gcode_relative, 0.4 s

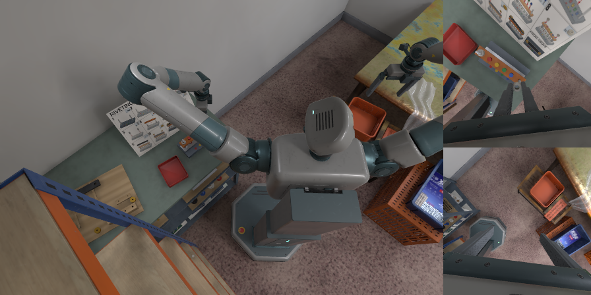R 453 -415 313, 0 0 -100, 0 -100 0, 128. L 398 428 182, -1 1 -100, 100 1 -1, 23. Base. Camera -273 287 1253, 42 4 -91, 4 -100 -3

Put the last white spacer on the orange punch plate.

T1 G91 G1 X0.0 Y0.1 Z0.0
T2 G91 G1 X0.2 Y-2.0 Z-14.1 A0.0 B0.0 C0.0 S0.4
